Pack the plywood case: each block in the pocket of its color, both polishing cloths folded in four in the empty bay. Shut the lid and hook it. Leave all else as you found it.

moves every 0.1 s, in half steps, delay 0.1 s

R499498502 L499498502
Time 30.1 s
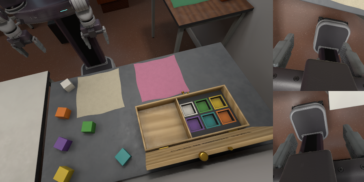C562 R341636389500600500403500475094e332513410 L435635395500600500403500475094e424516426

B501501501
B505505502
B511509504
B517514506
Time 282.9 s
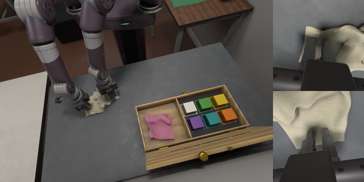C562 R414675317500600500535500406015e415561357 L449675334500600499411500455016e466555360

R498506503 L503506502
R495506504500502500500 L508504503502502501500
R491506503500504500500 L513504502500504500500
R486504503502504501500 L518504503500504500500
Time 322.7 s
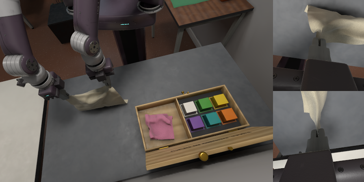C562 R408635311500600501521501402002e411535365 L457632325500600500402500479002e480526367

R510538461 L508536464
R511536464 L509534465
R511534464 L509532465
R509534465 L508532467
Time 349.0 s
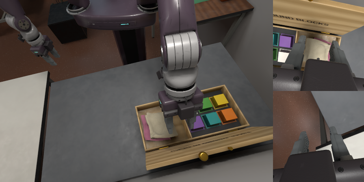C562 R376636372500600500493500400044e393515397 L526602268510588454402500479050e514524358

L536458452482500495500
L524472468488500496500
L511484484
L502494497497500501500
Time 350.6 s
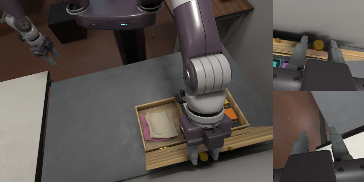C562 R376636372500600500493500400044e393515397 L535603251512582444402500479042e518536350

L501500503498500499472
hold
hold
L501500503
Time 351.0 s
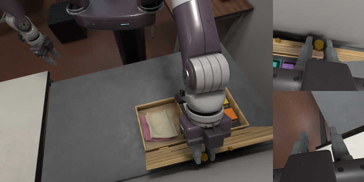C562 R376636372500600500493500400044e393515397 L535603251512582443402500479021e518536350

L498500506502500501500
L496496524506500502500
L491494545512500501500
L485494575519500504500
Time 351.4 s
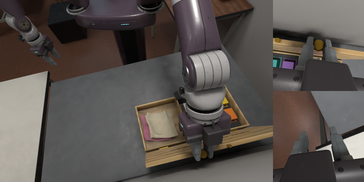C562 R376636371500600500493500400044e393515397 L534603256512584447402500479022e517532352

L481498598525500505500
L479508607530498506500
L479518607530498506500
L478530606530500506500
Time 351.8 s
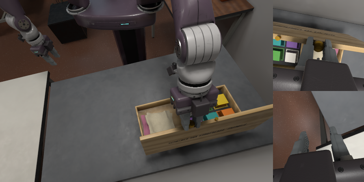C562 R376636372500600500493500400044e393515397 L529604278508593463402500479022e515521361

L479540604531500507500
L481550598531500507500
L482558592530500506500
L485566585524500504500
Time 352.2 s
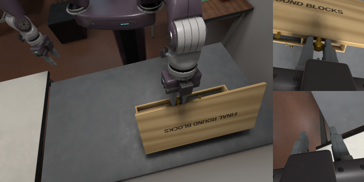C562 R376636372500600500493500400044e393515397 L524614299503599485402500479022e515519365

L485572577518500503500
L487578569512500504500
L489580558508500503500
L491578548506500502500
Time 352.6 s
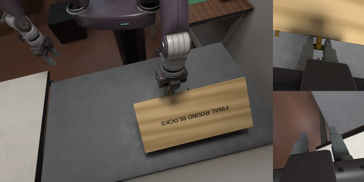C562 R376636372500600500493500400044e393515397 L521632314501600494402500479022e514522364

L494574540506500502500
L496566531504500501500
L497558525504500501500
L497544518504500501500
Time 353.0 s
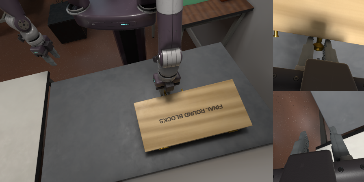C562 R376636371500600500493500400044e393515397 L519647320500600497402500479022e515531359

L498536513
L499526512503500499500
L500522510
L500516510504500501500
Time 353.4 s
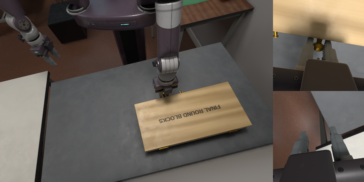C562 R376636371500600500493500400044e393515397 L519655321500600498402500479022e515536356

L500510510
L499506509
L500504507
L500504507
